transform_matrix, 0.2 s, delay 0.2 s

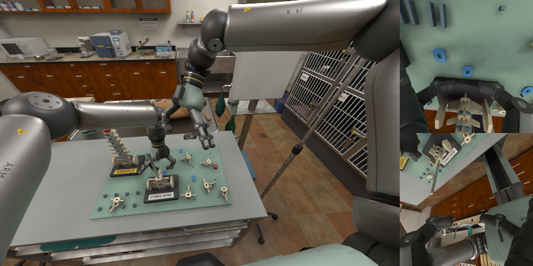R 430 -2 368, -47 40 -79, -66 -75 1, 42, tips 0 -31 129, 23 102 129, 0 29 130, -23 102 129. L 545 102 45, -25 5 -97, -7 -100 -3, 34, tips 0 27 129, 23 -102 130, 0 -25 130, -23 -103 129. Base. Camera 139 -15 635, 73 -13 -67, -18 -98 0
right matrix: 0.589 -0.657 -0.470 0.430 -0.523 -0.753 0.398 -0.002 -0.616 0.011 -0.788 0.368; gripper: 0.042; thumb: 0.000 -0.031 0.129; index: 0.023 0.102 0.129; middle: 0.000 0.029 0.130; ring: -0.023 0.102 0.129
left matrix: 0.967 -0.066 -0.248 0.545 -0.056 -0.997 0.048 0.102 -0.250 -0.033 -0.968 0.045; gripper: 0.034; thumb: 0.000 0.027 0.129; index: 0.023 -0.102 0.130; middle: 0.000 -0.025 0.130; ring: -0.023 -0.103 0.129
base: 0.000 0.000 0.000

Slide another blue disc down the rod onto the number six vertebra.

right matrix: 0.589 -0.658 -0.470 0.429 -0.523 -0.753 0.398 -0.002 -0.616 0.011 -0.788 0.368; gripper: 0.043
left matrix: 0.966 -0.075 -0.248 0.542 -0.064 -0.997 0.051 0.100 -0.251 -0.033 -0.967 0.018; ring: -0.023 -0.103 0.128
